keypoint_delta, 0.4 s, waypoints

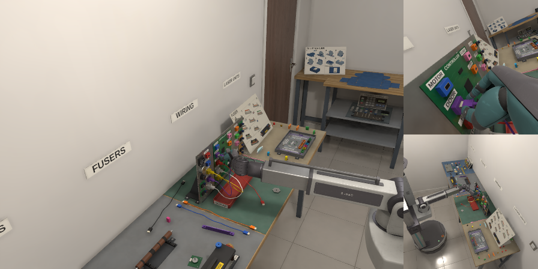R 51 898 1415, -73 40 56, 60 -4 80, 0, tips 15 37 121, 16 62 122, 7 33 70, -8 29 64, -17 31 57. Base. Camera 1964, -3 47 88, 100 6 0

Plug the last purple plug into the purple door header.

R497493505503511493503513493t503520492i503479493m500500501r499501499l501500501 B500499500
